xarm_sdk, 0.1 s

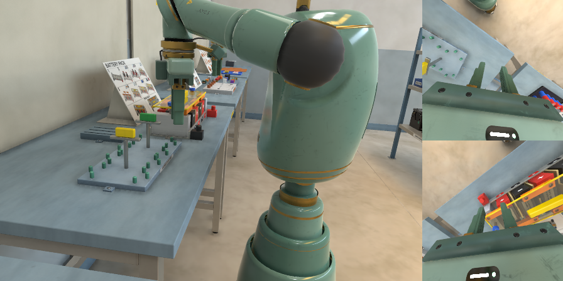R 369 -535 230, -1 0 -100, 35 94 0, 35. L 331 382 233, 0 -1 -100, -35 94 -1, 34. Base. Camera 171 1039 397, 12 -94 -30, -99 -15 5
right.set_servo_cartesian([369.3, -534.6, 229.5, -179.9, -0.7, 159.6])
right.set_gripper_position(268)
left.set_servo_cartesian([331.3, 382.1, 232.6, -179.4, -0.3, -159.5])
left.set_gripper_position(262)
base.move(0.0, 0.0, 0.0)

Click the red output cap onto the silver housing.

finish()
